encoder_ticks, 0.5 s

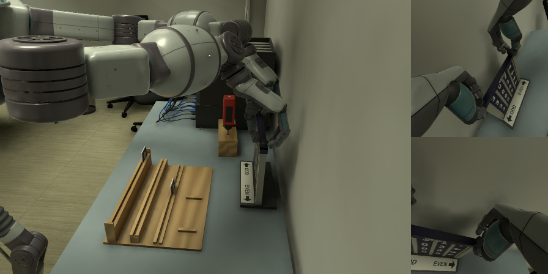R joints 110 11 -96 71 53 -78 84, 902 69 1014, 1 -2 -100, 95 -32 1, 25, tips 21 35 153, 30 79 154, 5 81 154. L joints 95 45 -69 74 81 -59 -9, 902 286 1012, 0 1 -100, -84 55 1, 27, tips 22 -34 153, 30 -82 154, 5 -81 154. Torso joints 491. Base. Camera 808 -721 1433, -7 88 -47, 100 8 0
3303,2178,957,2856,2652,1156,3004,25,21,35,153,30,79,154,5,81,154,3126,2561,1262,2888,2966,1380,1951,27,22,-34,153,30,-82,154,5,-81,154,491,0,0,2048

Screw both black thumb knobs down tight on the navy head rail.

3299,2266,964,2888,2812,1438,2498,27,21,35,153,30,82,155,5,82,154,3107,2544,1266,2994,2599,1245,2595,28,22,-34,153,30,-82,154,5,-82,154,490,0,0,2048
